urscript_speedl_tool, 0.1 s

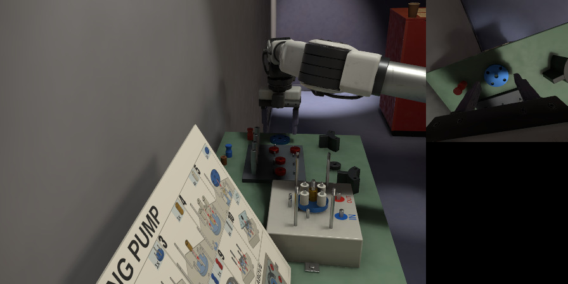R 170 459 1121, 1 100 -1, 96 -2 -28, 72. Base. Camera 1348, -2 40 92, 100 5 0

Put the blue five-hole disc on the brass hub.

speedl(in_tool([-0.001, 0.004, 0.012, -0.06, -0.03, -0.06]), a=5)
rq_move(89)
set_base([0.000, 0.000, 0.00])
